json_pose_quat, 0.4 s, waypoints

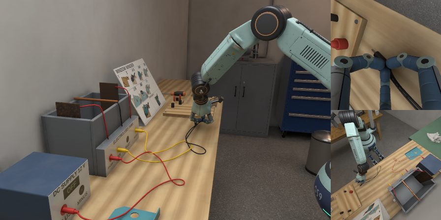R 402 -456 30, -13 -54 -83, 21 80 -56, 5, tips 0 -11 130, 9 4 133, -10 4 133. Camera 516 731 470, 5 -95 -31, -100 -6 1
{"arm": {"position": [0.402, -0.456, 0.030], "rotation": [0.031, -0.122, -0.948, 0.291], "gripper": 0.005, "thumb": [0.000, -0.011, 0.130], "index": [0.009, 0.004, 0.133], "middle": [-0.010, 0.004, 0.133]}}

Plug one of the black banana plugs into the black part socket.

{"arm": {"position": [0.402, -0.456, 0.039], "gripper": 0.000, "thumb": [0.000, -0.010, 0.130], "index": [0.003, 0.001, 0.129], "middle": [-0.003, 0.002, 0.128]}}
